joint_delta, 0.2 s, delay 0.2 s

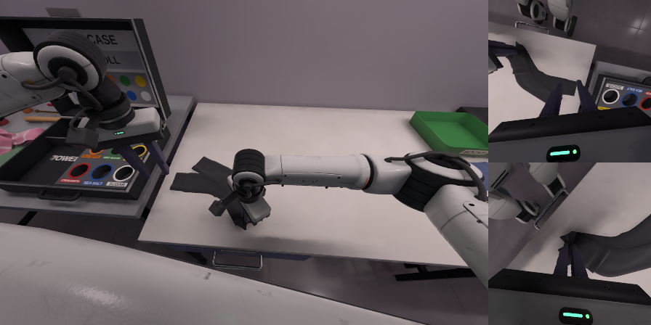R joints 73 6 -95 102 -108 87 -36, 325 46 848, 0 0 -100, 72 69 0, 8. L joints 81 72 -70 130 -84 101 -95, 336 293 1012, 0 0 -100, -46 89 0, 36. Torso joints 400. Base. Head 12 52. Camera 144 16 1362, 60 13 -79, 21 -98 0

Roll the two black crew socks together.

R538486536488546536491501 B500500500 E500500
